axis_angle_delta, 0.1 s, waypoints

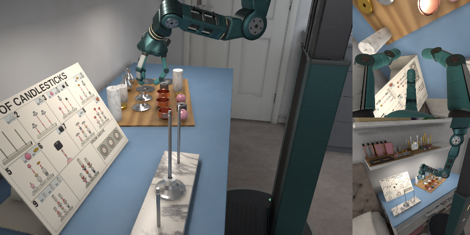R 440 130 950, 19 6 -98, -71 70 -10, 46, tips 0 -31 152, 27 16 152, -27 15 152. Base. Camera 112 1040 1285, 21 -87 -45, -97 -24 1

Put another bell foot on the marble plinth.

position: 3.3 -6.2 -3.5; rotation: -0.04 0.16 -0.99 13.4; gripper: 4.5; thumb: 0.0 0.0 0.0; index: 0.0 -0.1 0.0; middle: 0.0 0.0 0.0
base: 0.0 0.0 0.0
